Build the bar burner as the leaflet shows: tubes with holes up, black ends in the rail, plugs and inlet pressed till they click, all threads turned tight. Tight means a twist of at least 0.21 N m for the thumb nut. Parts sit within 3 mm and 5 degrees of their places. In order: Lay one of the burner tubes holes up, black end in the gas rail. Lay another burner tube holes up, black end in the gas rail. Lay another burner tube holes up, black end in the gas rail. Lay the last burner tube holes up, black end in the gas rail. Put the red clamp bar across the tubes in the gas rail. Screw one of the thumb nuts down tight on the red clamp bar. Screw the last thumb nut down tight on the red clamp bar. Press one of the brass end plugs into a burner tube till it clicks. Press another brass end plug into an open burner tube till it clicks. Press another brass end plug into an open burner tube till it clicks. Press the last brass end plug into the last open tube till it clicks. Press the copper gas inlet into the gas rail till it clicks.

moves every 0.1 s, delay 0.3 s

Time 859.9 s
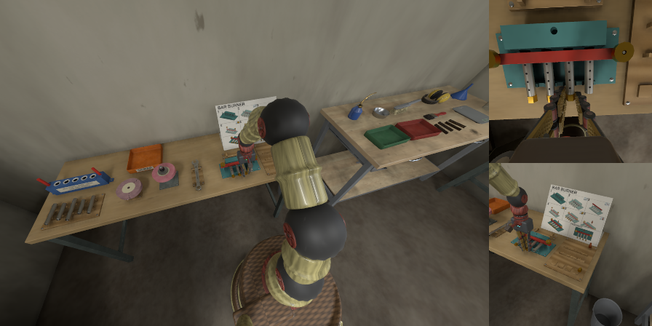C551 R503702396500600501596500528019e523556325

hold
R501498499
hold
R501498499500500500500
hold
R501498499500500500510
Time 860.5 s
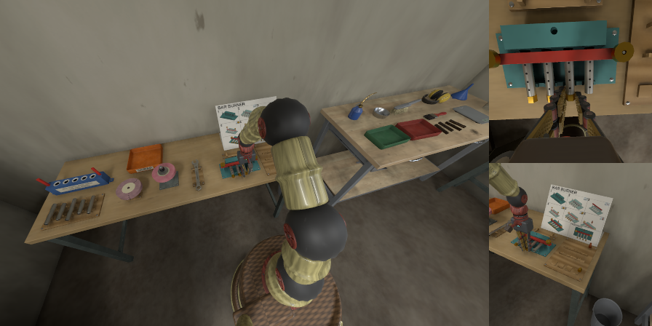C551 R504702395500600501596500528019e523556324

R501498500501500501508
hold
hold
hold
hold
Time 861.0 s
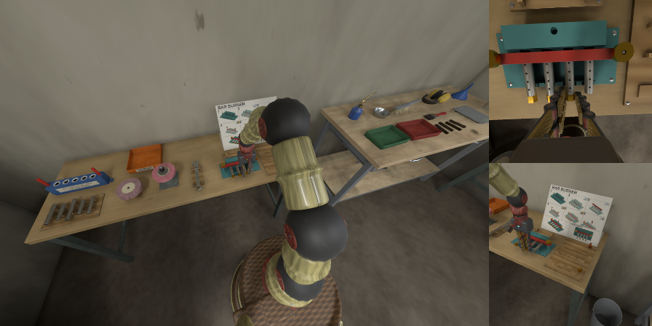C551 R504702395500600501596500528019e523556324

hold
hold
hold
hold
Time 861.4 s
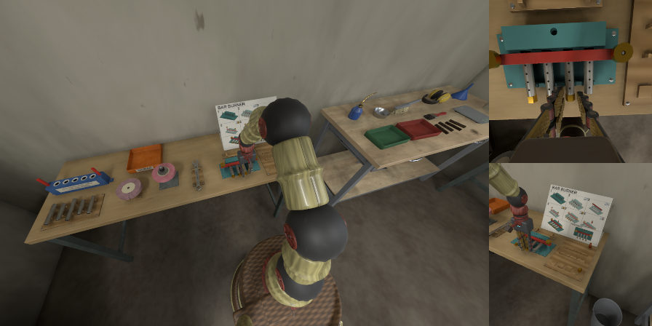C551 R504702395500600501596500528027e523556324

R500491499
R501482499
R505476500
R512476502
R528480508
R544486513
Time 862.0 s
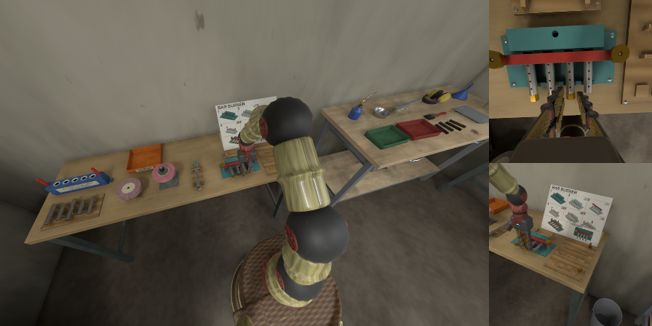C551 R504697395500600502596500528027e525553321

R556493517
R561498519
R563502519
R563503519
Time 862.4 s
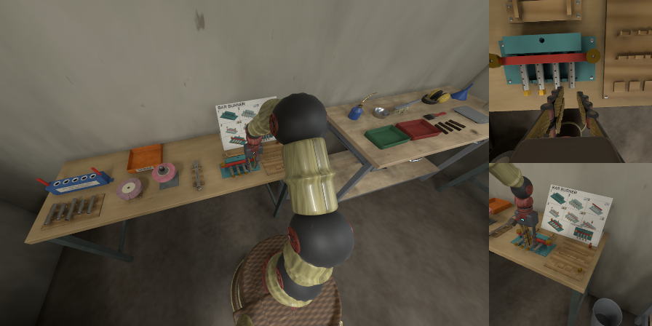C551 R518690400499600501596501528027e532551321

R562504519
R562504519
R560504518
R555503517500499498500
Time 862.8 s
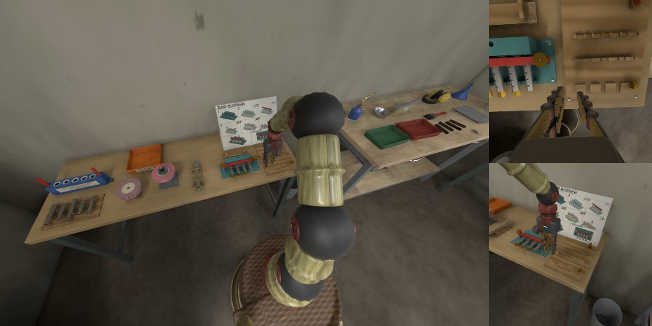C551 R544691408498600501596501528027e544555327

R545503514
R534504510
R520505505
R509504502
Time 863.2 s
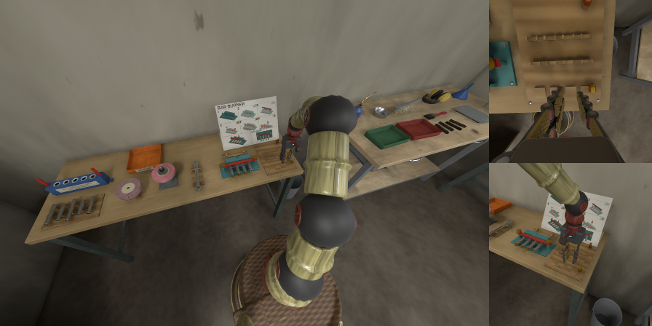C551 R569694416499600500596501529027e554561334

R502502500
hold
hold
hold
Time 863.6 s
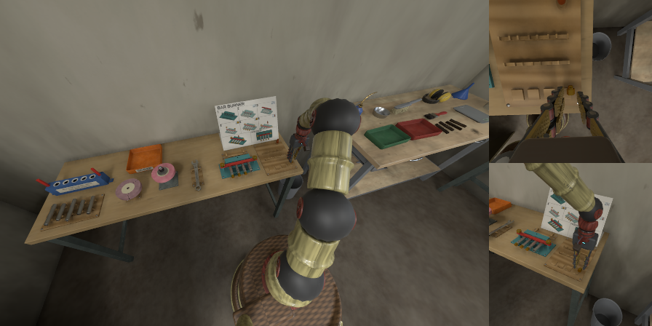C551 R577696419499600501596500529027e557564336

hold
R498498498
hold
hold
hold
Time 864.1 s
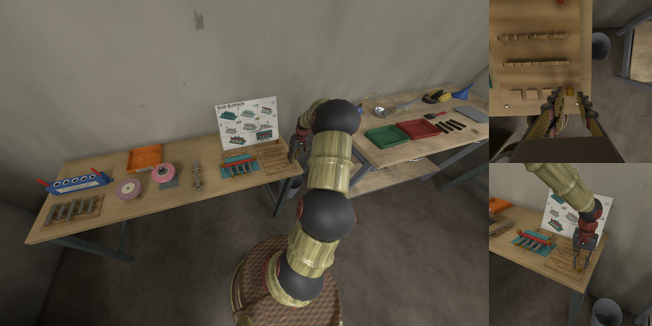C551 R577696419500600501596500529027e557563336

R499502498
R499507498501500501500
R499511498
R500512499
R500510499
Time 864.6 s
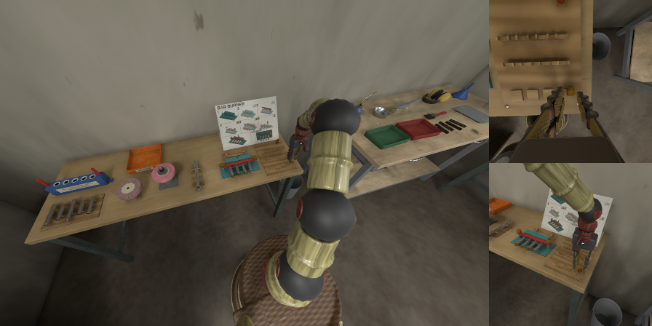C551 R576697419500600501596500529027e557564336

R500506499
R500502499
hold
hold
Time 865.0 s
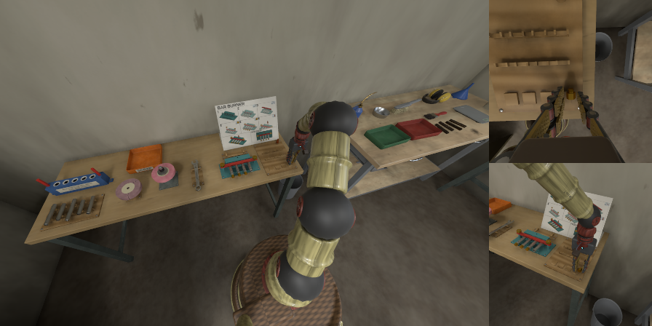C551 R576703418499600501596501529027e557567338

R499497499500500500473
hold
hold
hold
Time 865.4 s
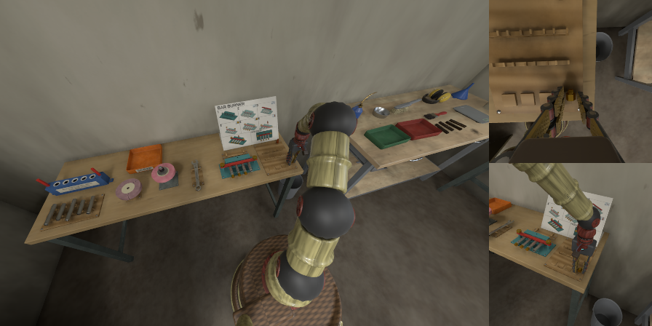C551 R576703419499600501596501529027e558567338

hold
hold
hold
hold
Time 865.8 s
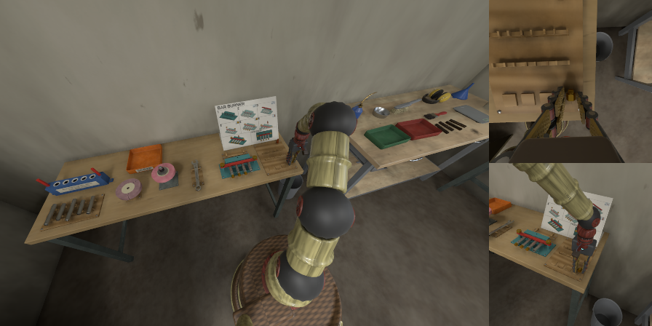C551 R576703419499600501596501529020e558567338

hold
hold
hold
hold
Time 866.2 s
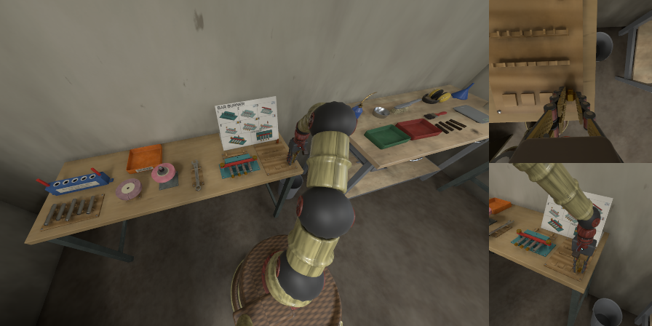C551 R576703419499600501596501529019e558567338

R498493498
R494489496
R480487491
R465488485
R452489480
R443491476
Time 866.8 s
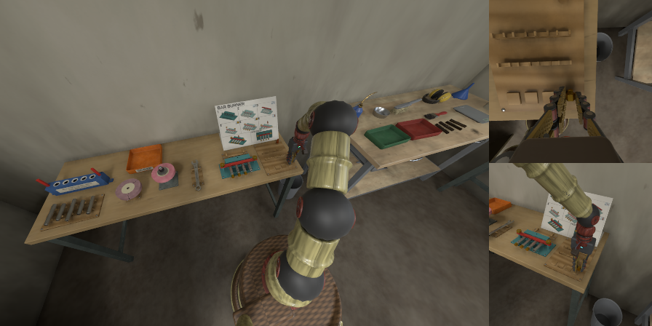C551 R572700417499600501596501529019e555564336

R440492475
R440492476
R440493475
R440493475
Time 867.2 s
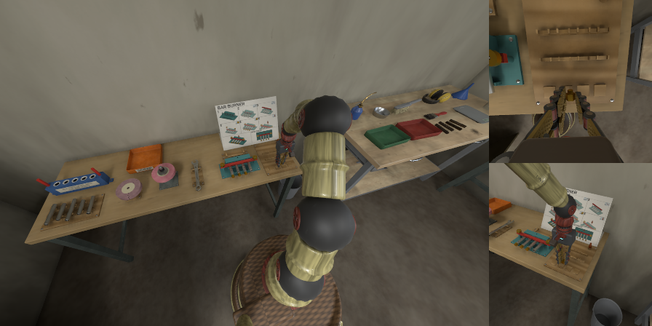C551 R550697408500600502596499529019e544557328

R444496477
R451500479
R464507485
R477512490
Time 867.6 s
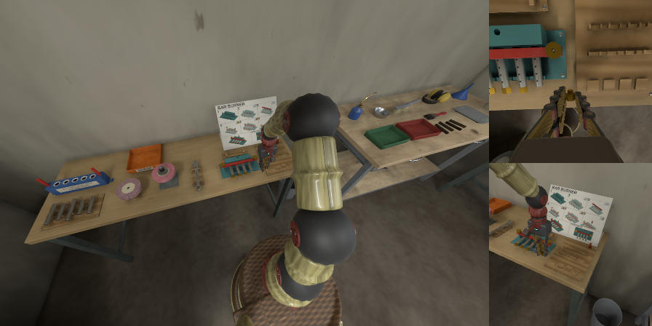C551 R525695398500600502596499529019e533552321

R489513495
R497511498
R501506500
hold
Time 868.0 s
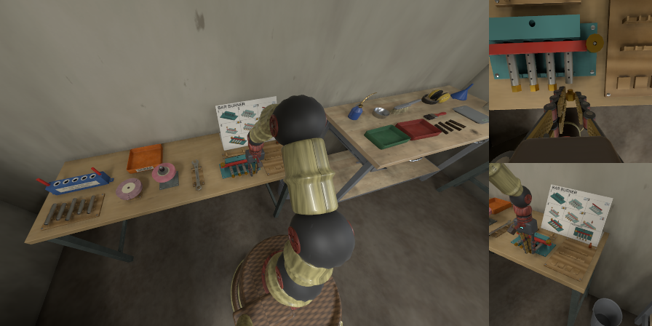C551 R514699393500600501596500529019e528553321

hold
hold
hold
hold
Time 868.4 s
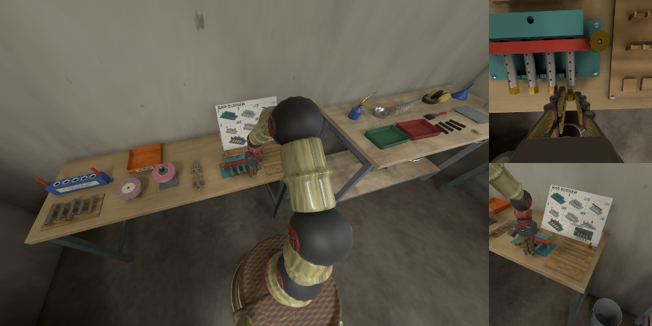C551 R514701394499600501596500529019e528554322

R501499500
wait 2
R501498499
hold
R501498499500501500500
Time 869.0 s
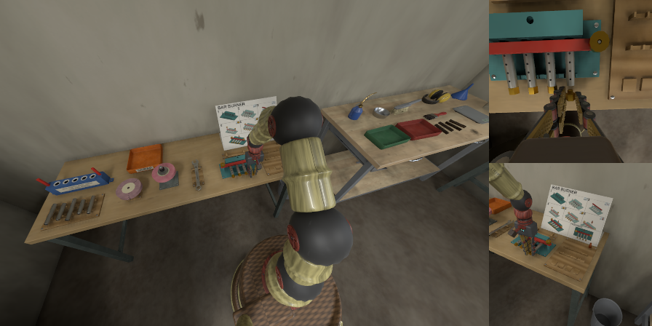C551 R514701394499600501596500529019e528554323

R500499499
R500500500499501499500
R499500501
R499499502500500500500
R500498503
R500497503
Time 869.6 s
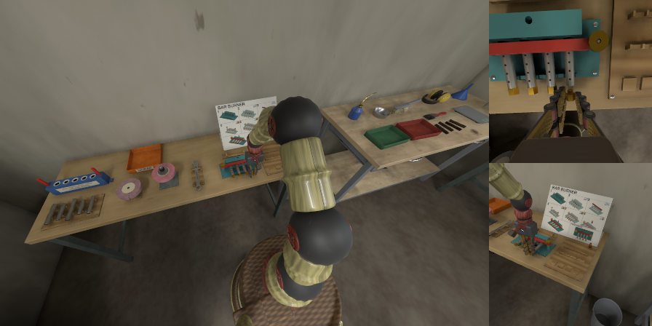C551 R514702394500600500596500528019e528555324

R500498502
R500499502
R500499503
R500498504
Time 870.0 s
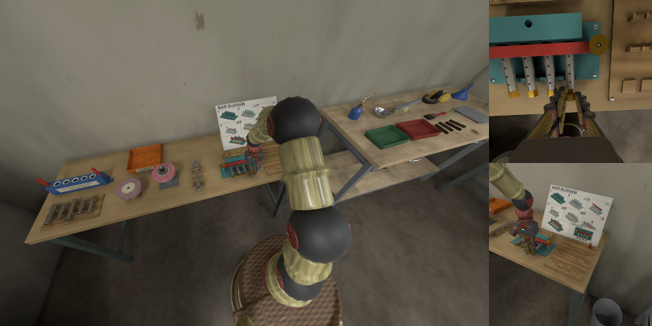C551 R513701395500600500596500528019e528555324

R500498503
R499498504
R499497504
R499496505
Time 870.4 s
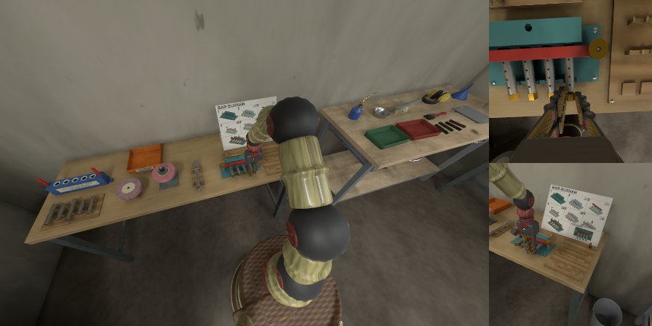C551 R513702397500600500596500528019e527556325

R499496506
R499495507
hold
R500499500501500500500
